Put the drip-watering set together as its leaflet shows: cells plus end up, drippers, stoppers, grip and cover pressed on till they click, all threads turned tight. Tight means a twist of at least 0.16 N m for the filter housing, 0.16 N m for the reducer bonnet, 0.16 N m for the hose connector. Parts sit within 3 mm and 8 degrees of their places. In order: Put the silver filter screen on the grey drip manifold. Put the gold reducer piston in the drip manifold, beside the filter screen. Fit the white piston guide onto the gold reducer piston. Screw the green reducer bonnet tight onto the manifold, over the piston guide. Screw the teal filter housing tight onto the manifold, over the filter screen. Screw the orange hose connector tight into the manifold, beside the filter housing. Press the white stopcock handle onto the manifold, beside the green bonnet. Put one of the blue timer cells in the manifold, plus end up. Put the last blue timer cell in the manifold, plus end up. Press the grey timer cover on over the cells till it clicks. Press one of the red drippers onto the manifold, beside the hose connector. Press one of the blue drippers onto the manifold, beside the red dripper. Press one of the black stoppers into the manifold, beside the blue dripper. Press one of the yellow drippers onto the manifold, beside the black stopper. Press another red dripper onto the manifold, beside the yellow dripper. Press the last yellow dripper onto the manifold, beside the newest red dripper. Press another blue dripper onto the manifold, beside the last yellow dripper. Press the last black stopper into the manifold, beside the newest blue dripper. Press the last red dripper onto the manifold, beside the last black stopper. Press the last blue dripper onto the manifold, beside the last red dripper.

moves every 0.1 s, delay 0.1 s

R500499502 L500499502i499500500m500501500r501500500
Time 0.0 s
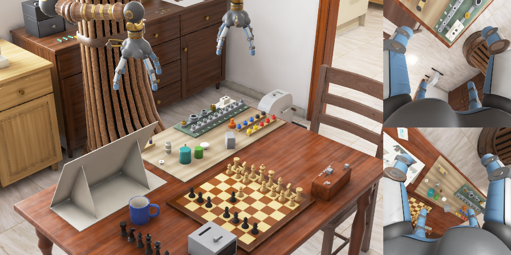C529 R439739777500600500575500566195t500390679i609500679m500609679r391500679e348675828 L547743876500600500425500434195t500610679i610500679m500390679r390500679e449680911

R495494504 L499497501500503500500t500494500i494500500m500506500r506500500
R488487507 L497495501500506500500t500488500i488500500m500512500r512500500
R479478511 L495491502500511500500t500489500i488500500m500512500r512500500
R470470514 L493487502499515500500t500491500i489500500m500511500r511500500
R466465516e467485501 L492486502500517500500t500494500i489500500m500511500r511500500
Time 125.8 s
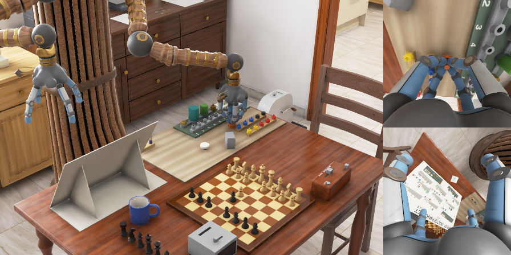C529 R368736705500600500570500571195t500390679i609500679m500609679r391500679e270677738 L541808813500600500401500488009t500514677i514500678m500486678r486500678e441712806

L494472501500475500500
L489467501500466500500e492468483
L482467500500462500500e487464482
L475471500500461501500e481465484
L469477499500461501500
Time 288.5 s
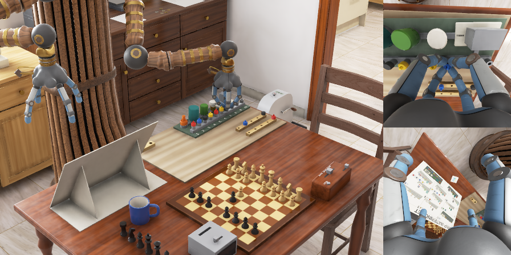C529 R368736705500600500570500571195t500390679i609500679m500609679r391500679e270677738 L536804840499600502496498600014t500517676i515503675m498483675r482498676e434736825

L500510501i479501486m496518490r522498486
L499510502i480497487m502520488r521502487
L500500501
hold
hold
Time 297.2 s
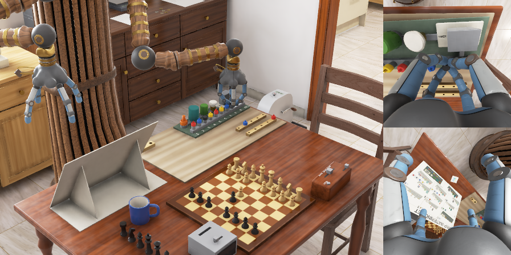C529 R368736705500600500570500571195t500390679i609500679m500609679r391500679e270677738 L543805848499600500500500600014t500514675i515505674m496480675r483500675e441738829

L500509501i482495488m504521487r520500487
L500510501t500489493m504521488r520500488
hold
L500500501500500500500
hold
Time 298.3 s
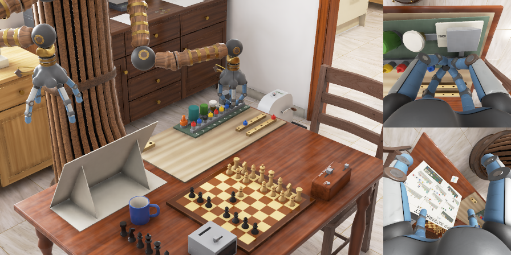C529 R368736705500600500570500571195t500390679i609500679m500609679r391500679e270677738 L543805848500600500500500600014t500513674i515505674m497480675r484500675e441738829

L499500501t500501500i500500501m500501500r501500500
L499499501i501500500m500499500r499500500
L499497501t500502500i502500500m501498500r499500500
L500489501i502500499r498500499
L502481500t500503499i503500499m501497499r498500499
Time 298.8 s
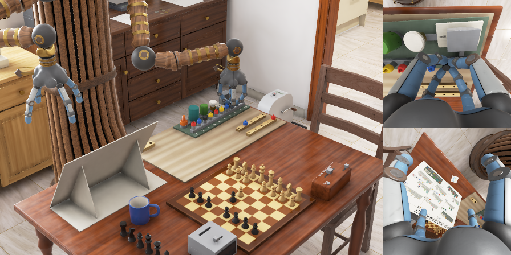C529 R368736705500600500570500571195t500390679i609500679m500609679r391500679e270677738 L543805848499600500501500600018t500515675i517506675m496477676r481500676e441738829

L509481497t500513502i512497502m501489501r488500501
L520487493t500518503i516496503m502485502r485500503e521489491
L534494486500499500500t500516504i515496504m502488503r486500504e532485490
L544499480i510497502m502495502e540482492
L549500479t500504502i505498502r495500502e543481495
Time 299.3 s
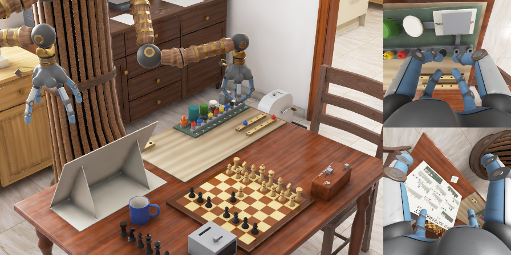C529 R368736705500600500570500571195t500390679i609500679m500609679r391500679e270677738 L551797844499600500500500600048t500532677i531502677m499465677r468500677e450734826

L549499479t500502501i503499501m501500501e544480497
L549499479e543479499
L548500479499500498500e543478501
L546505480e542480506
L541512482e539483510
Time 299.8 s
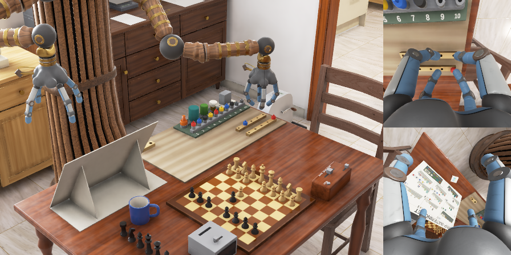C529 R368736705500600500570500571195t500390679i609500679m500609679r391500679e270677738 L578797832498600501500499600053t500536679i536500679m500463679r464500679e476722825

L527517488499499498500
L512519494
L502512499
L499504500
L499500500
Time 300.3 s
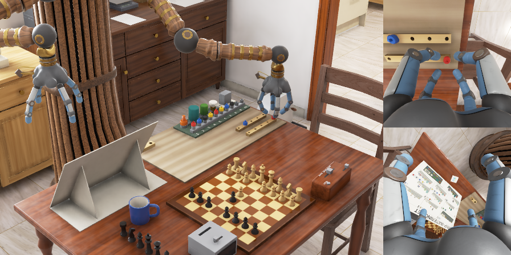C529 R368736705500600500570500571195t500390679i609500679m500609679r391500679e270677738 L591805826499600501499499600053t500536679i536500679m500463679r464500679e488718829

hold
hold
hold
hold
hold
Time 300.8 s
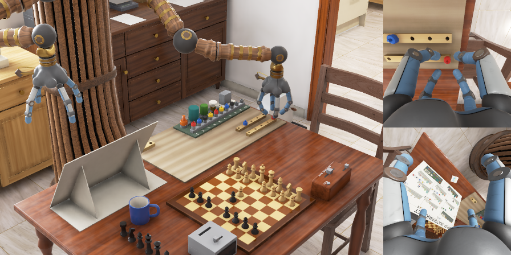C529 R368736705500600500570500571195t500390679i609500679m500609679r391500679e270677738 L591805826500600500499500600053t500536679i536500679m500463679r464500679e488718829

L500506501t500494500i496500500m500505500r506500500
L501513501
L501516502t500494500i496500500m500505500
L500515502t500494500i495500500m500505500r506500500
L499510502t500494500m500505500r506500500
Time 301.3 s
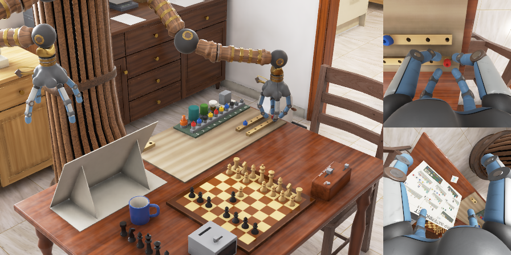C529 R368736705500600500570500571195t500390679i609500679m500609679r391500679e270677738 L591811826500600500499500600042t500530679i533500679m500468679r469500679e489719831

L499505501t500494500i495500500m500505500r506500500
Lt500494499i495500500m500505500r506500499
Lt500494500i495500500m500505500r506500500
Lt500499500i495500500m500501500r506500500
Lt500499499i499500499m500502499r501500499
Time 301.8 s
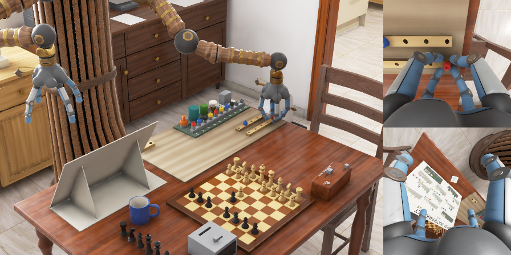C529 R368736705500600500570500571195t500390679i609500679m500609679r391500679e270677738 L591813826500600500499500600029t500523680i526501679m500474680r477500680e489720832

Lt500492495i490499495m501513494r511500494
Lt500484491i480499489m501523488r521500487
Lt500481489i476499486m501526485r526500484
Lt500489494i482498490m502519489r517500490
Lt500491495i482496490
Lt500491495i482495489m503520488r518500489
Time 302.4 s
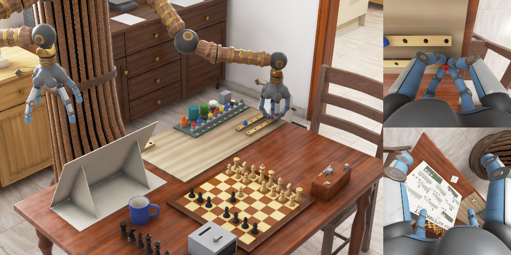C529 R368736705500600500570500571195t500390679i609500679m500609679r391500679e270677738 L591812826500600500499500600015t500515675i520505676m497480677r483500676e489720832

Lt500490494i481495489m503521487r519500488
L499500501t500489494i480495488m503522487r520500488
L499499501t500488493i479495487m503523485r521500486
L499498501
L499497500
L499495500
L498492500
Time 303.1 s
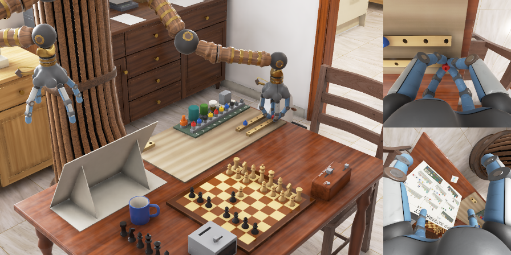C529 R368736705500600500570500571195t500390679i609500679m500609679r391500679e270677738 L591812826500600500499500600015t500514675i519505676m497480677r483500676e489720832

L498484500
L497475501e498492491
L490472508i484495490m502524486e490495488
L481473514500499500500e481502488
L471480521500498500500e472510491
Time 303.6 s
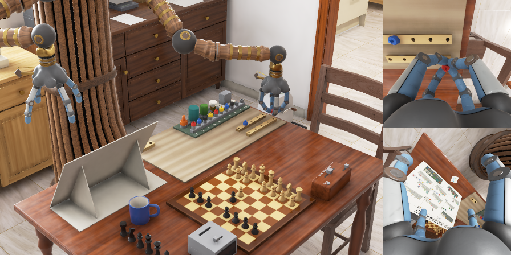C529 R368736705500600500570500571195t500390679i609500679m500609679r391500679e270677738 L589803827500600500499500600014t500514675i516505674m497480676r484500675e485719828

L464489526500498501500e468515494
L460496529500498501500e467518498
L459499530501498501500e467519501
L460500529501498502500e468518503
L460501529500498502500e470516504
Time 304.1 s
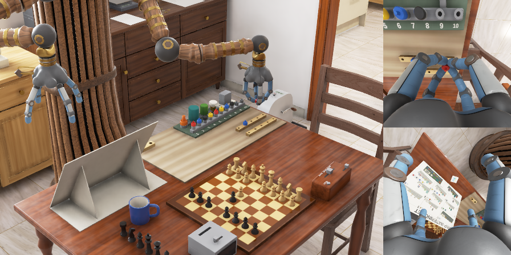C529 R368736705500600500570500571195t500390679i609500679m500609679r391500679e270677738 L570797840501600499496501600014t500514675i516505674m497480677r484500675e466728825

L461502528500498501500e470515505
L464502526501498501500e472513506
L474505520
L485508512500499502500t500488493i484496490m501524485r520500488
L494507506t500491494i487496492m501521487r517500490
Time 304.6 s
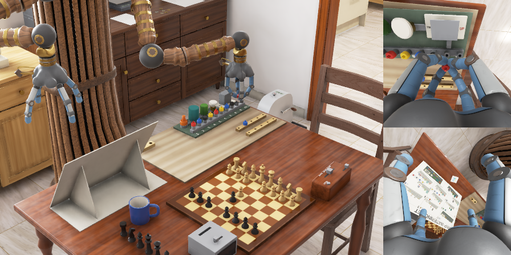C529 R368736705500600500570500571195t500390679i609500679m500609679r391500679e270677738 L551798853502600500493500600014t500514675i516505674m497480677r484500675e450736828

Lt500494497i492497496m501516491r512500494
Lt500494496r512500493
hold
hold
L499501502
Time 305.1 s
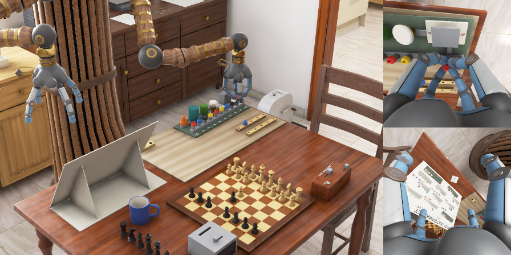C529 R368736705500600500570500571195t500390679i609500679m500609679r391500679e270677738 L549800854500600500492500600014t500514675i516506675m497480677r484500676e449736829

L500503503498500499500
L501505504496500498500
L501505504496500498500
L500504503497500499500
L499504502
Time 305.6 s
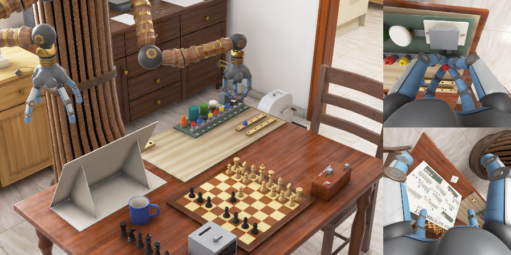C529 R368736705500600500570500571195t500390679i609500679m500609679r391500679e270677738 L550802855502600496492505600014t500514675i516506675m497480677r484500676e449737830

L500505502t500493496i492497495m500516491r512499493
L500506501t500492495i491497494m500518490r514499492
L500505501t500490494i488498493m500520488r516499490
L500504501t500491495i490498494m500518489r514499491
L499504501t500493496i492498496m500516491r512499493
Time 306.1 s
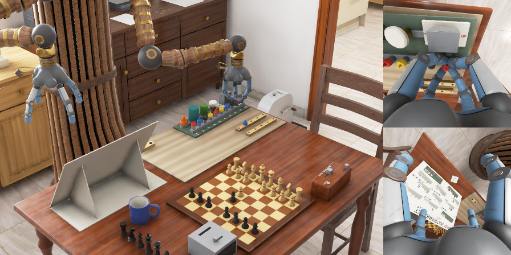C529 R368737705500600500570500571195t500390679i609500679m500609679r391500679e270677738 L550804855502600494492506600014t500514675i516506674m497480677r484500676e449738830

L499504501
L499506501t500491494i490498494m500519489r515499491
L500508501t500489493i487498492m500521487r517499489
L500510501t500488493i485498491m500524486r520499488
L499510502t500488493
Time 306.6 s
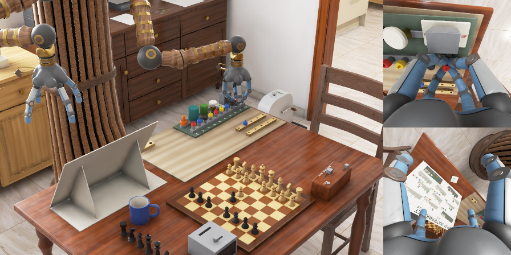C529 R368736705500600500570500571195t500390679i609500679m500609679r391500679e270677738 L550805855503600494492506600014t500514674i516506674m496480676r484500675e448738831

L500500501t500489494i483494490m504523487r520500488
hold
hold
hold
hold
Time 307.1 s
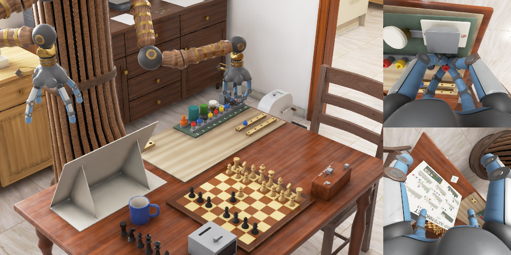C529 R368737705500600500570500571195t500390679i609500679m500609679r391500679e270677738 L550805855502600494492506599014t500514675i516506674m497480676r485500675e448739831

Li482495489m502523486r520500487
L499502501t500491494i486496491m501519489r516500490
L499501501t500496498i494498497m501508496r506500496
L499500501t500501500i501500500m501500500r499500500
Lt500501500m500499500
L499498501t500502500i502500500m500499500r499500500
L499489501t500502500i502500500m500498500r498500500
L500479501t500507501i506499501m501495500r494500500
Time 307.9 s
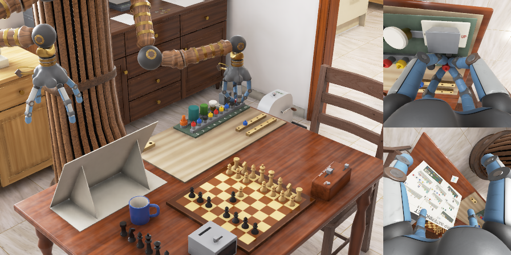C529 R368736705500600500570500571195t500390679i609500679m500609679r391500679e270677738 L549804855502600494492506600019t500516675i518506674m497478677r481500676e448739831

L501474497t500515502i515497503m502487501r485500501e504492492
L501476491501501501500t500517503i516496504m502487502r484500503e504490490
L504484477t500513502i513496503e502489488
L506493462501502501500t500507502i507497502m501496501r494500502e500488487
L507498453501502500500t500503501r497500501e499487486
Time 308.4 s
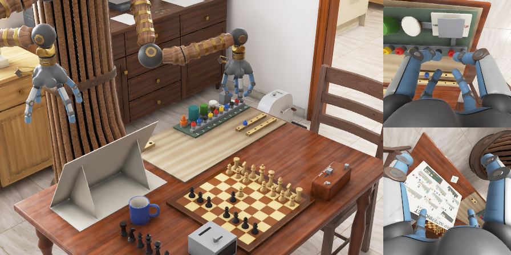C529 R368736705500600500570500571195t500390679i609500679m500609679r391500679e270677738 L551794847501600495493505600050t500534678i534502678m499465678r466500678e449735827

L507499451502502500500m501499500e500487487
L507501451502502500500e502487488
L507505452501502500500e505487489
L507514457500503500500e506491492
L506522464500503500500
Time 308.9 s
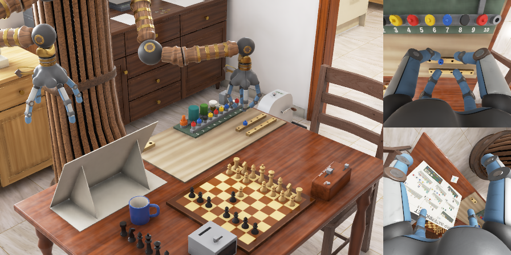C529 R368736705500600500570500571195t500390679i609500679m500609679r391500679e270676738 L554795820500600499497501600053t500536679i536500679m500464679r464500679e450728820

L504524478
L501521491500501500500
L500513500i501500500
hold
hold
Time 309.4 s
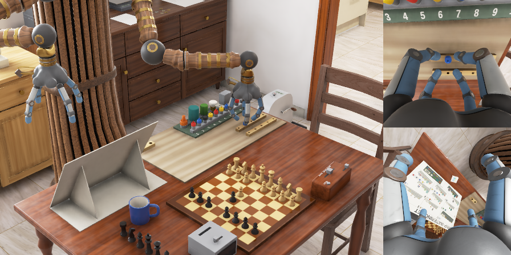C529 R368736705500600500570500571195t500390679i609500679m500609679r391500679e270677738 L556805812499600500500500600053t500536679i536500679m500464679r464500679e453728821

L500500501
hold
hold
hold
L500506503t500495500i496500500m500504500r505500500
L500513503
